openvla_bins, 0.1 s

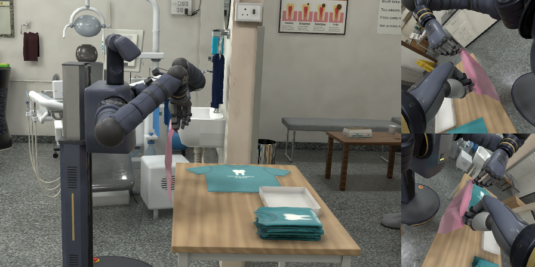R -93 -27 1896, -3 98 21, 7 -21 98, 0, tips 14 45 124, 22 53 126, 5 48 124, -13 47 121, -28 49 109. L -100 -65 2072, -4 98 21, -5 -21 98, 0, tips 13 -43 124, 22 -51 126, 3 -45 124, -13 -47 122, -27 -49 110. Base. Camera 705, 3 -98 -21

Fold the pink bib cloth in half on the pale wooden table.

128 128 128 128 128 128 0 128 128 128 128 128 128 128 128 128 128 128 128 128 128 128 128 128 128 128 128 128 0 128 128 128 128 128 128 128 128 128 128 128 128 128 128 128 128 128 128
